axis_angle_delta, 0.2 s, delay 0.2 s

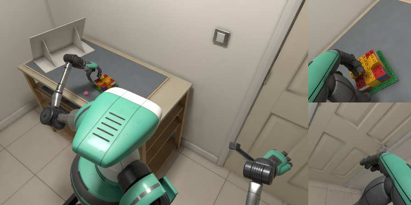R 469 -356 330, 27 0 -96, 96 1 27, 96, tips 15 -12 123, 21 106 124, 4 106 125, -13 107 122, -28 104 102. L 238 656 128, 2 -1 -100, -97 -24 -1, 42, tips 14 -19 124, 23 -76 126, 7 -76 126, -10 -39 64, -22 -40 57. Base. Camera -93 -444 1071, 40 56 -73, 82 -57 2

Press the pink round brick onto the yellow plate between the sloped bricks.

right position: 0.0 0.0 0.0
left position: -6.6 1.4 -2.0; rotation: -0.09 0.91 -0.41 0.8; gripper: 4.2; thumb: 0.0 0.0 0.0; index: 0.0 0.0 0.0; middle: 0.0 0.1 0.0; ring: 0.0 0.0 0.2; little: 0.0 0.0 0.2
base: 0.0 0.0 0.0
